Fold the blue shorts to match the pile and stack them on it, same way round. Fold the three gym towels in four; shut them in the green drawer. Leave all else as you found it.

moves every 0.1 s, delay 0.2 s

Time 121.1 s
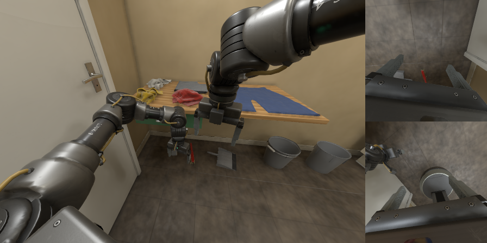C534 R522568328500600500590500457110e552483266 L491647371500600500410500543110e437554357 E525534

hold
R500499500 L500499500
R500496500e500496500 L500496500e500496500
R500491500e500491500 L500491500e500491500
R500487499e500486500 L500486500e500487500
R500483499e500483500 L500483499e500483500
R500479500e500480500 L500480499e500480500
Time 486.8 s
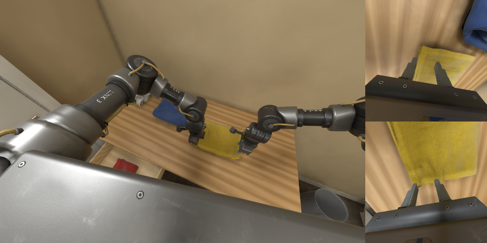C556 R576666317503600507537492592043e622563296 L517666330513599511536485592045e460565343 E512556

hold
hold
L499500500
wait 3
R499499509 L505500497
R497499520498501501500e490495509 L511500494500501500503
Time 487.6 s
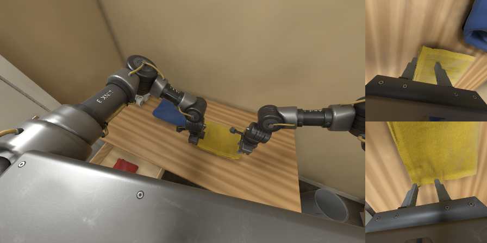C556 R576666317503600507537492592043e622563296 L517666330513599511536485592045e460565343 E512556

R495499530497501502500 L517500491499501499500
R494499535496501502500 L521500490499501499504
R492500540495501502500 L524501489498501499500e521501492
R492501542494501502500 L525502488498502500500
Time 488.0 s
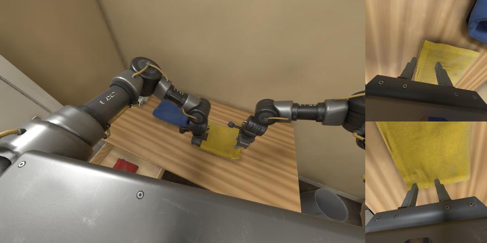C556 R574666327501600504539496592043e617562301 L523667327514599510537486592049e465567341 E512556

R491503540495501502500 L524504489
R490506536496500502500 L523505490499501500500
R490508532 L521507492499500500500
R490509528498500501500 L519508494499500500500
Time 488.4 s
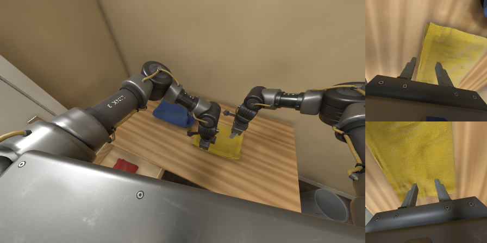C556 R571667342498600497540504592043e608562306 L532668323514599508538488592049e472567338 E512556

R491510525 L517509495499500500500
R491511523498500500500 L516509495499500500500
R492510521498500500500 L515508495499500500500
R492508518 L513507496499500500500
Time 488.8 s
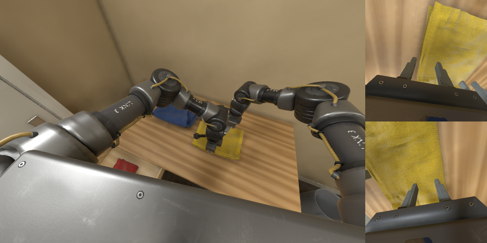C556 R567671354497600493539508592043e595567312 L540671320514599506539489592049e480571333 E512556

R494506515500500501500 L510506497e508511492
R495505512500500501500 L508505497e504511494
R498503507 L505502498500500500500e503507496
R499501503
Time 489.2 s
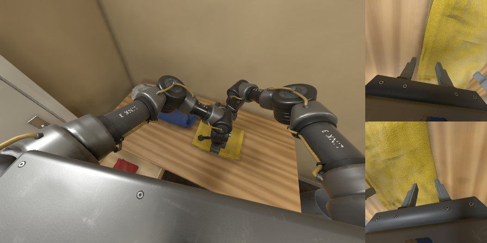C556 R564674361495599491539510591043e579573316 L545675319513599505539491592049e484576329 E512556

hold
hold
hold
R500502500 L500502501
R500504501 L500505501
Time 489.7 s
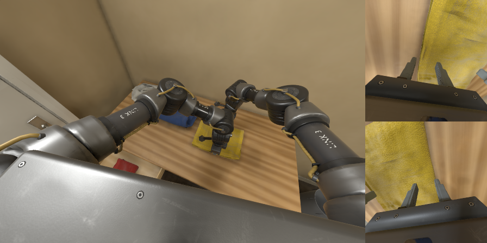C556 R564675362495599491539510591043e578573316 L546675319513599505539491592049e485576329 E512556

R500506501 L500507501
R501507501 L500507501499500500500
R500508500499500499500 L500508500
R500508501 L500508500
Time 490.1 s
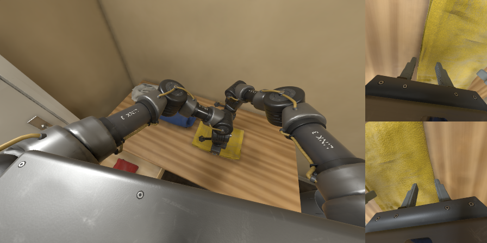C556 R564677362495600491539510591043e577575316 L546677319513599504539491592049e485577328 E512556

R500508502 L500508501
R501508501 L500507501
R500507500 L500507501
R500505501 L501505500e501508497
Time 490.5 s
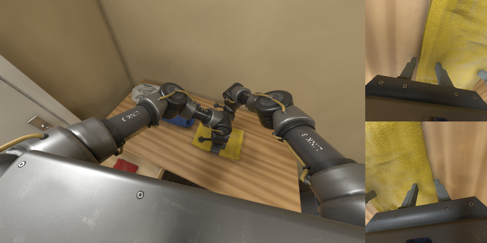C556 R564680363496599490540511591043e572578315 L546680319513599504539491592049e485580327 E512556

R500503501 L501503500
R500501500500500500497
R500500500500500500509 L499500500
hold
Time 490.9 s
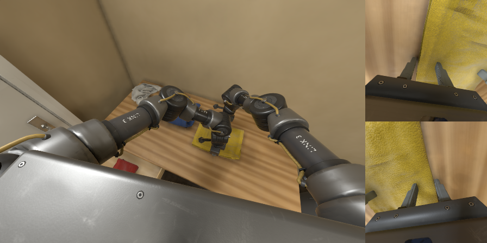C556 R564682363496599490539510591043e568581315 L546682320513599504539491592049e485582326 E512556

hold
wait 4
R500502500 L500501500
R500503500 L500502500
R500503499 L500503500
